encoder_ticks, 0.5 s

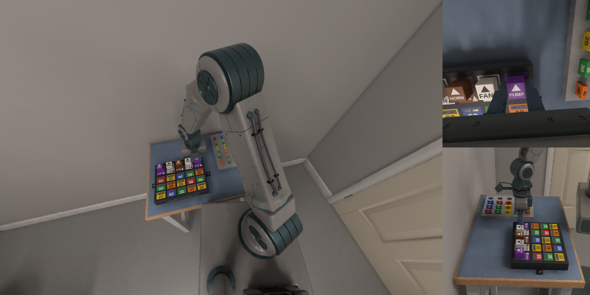R joints -32 30 6 121 -6 29 31, 401 253 60, 1 0 -100, 19 -98 0, 27. Torso joints 509. Camera -6 145 711, 59 -3 -81, -5 -100 0
1685,2391,2112,3423,1980,2379,2403,27,509

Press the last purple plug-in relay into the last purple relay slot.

1685,2396,2111,3425,1979,2372,2403,0,507
